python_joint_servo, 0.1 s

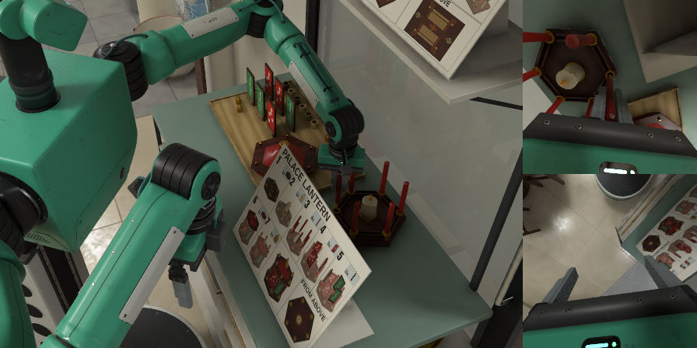R joints 100 47 -66 117 -69 114 -104, 455 -208 1308, 0 0 -100, 0 100 0, 110. L joints 93 59 -112 100 87 -70 139, 573 366 970, 1 0 -100, -99 -13 -1, 13. Torso joints 743. Base. Camera 733 -708 2064, -23 68 -70, 95 31 -2
right.servo_j([1.740, 0.816, -1.148, 2.038, -1.196, 1.992, -1.814])
right.gripper.move(0.110)
left.servo_j([1.621, 1.024, -1.960, 1.749, 1.527, -1.217, 2.426])
left.gripper.move(0.013)
torso.move(0.743)
base.move(0.000, 0.000, 0.000)

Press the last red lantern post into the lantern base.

left.servo_j([1.620, 1.027, -1.960, 1.749, 1.526, -1.217, 2.424])
left.gripper.move(0.000)
